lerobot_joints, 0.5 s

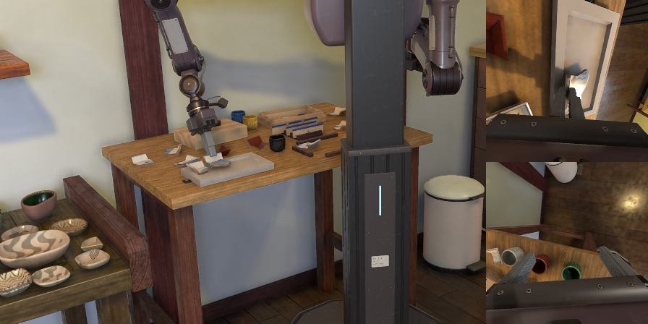R joints -12 -1 4 120 13 -93 33, 428 -257 131, 26 0 -97, -74 -64 -20, 110. L joints 52 91 -106 104 -61 6 35, 124 428 48, -44 -21 -87, -78 -39 49, 5. Torso joints 841. Base. Camera -1786 396 653, 95 -3 -32, -5 -100 -6
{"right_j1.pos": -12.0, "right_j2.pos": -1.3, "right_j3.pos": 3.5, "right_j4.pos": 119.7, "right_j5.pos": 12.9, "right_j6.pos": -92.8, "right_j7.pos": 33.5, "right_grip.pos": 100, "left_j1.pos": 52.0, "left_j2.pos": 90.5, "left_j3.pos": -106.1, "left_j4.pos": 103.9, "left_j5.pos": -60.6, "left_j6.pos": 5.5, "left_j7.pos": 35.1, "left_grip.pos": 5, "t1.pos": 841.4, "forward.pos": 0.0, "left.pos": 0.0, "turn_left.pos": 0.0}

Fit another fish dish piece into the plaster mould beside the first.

{"right_j1.pos": -12.0, "right_j2.pos": -1.3, "right_j3.pos": 3.5, "right_j4.pos": 119.7, "right_j5.pos": 12.9, "right_j6.pos": -92.8, "right_j7.pos": 33.4, "right_grip.pos": 100, "left_j1.pos": 50.9, "left_j2.pos": 89.4, "left_j3.pos": -106.9, "left_j4.pos": 101.5, "left_j5.pos": -58.8, "left_j6.pos": 6.1, "left_j7.pos": 33.9, "left_grip.pos": 0, "t1.pos": 841.4, "forward.pos": 0.0, "left.pos": 0.0, "turn_left.pos": 0.0}
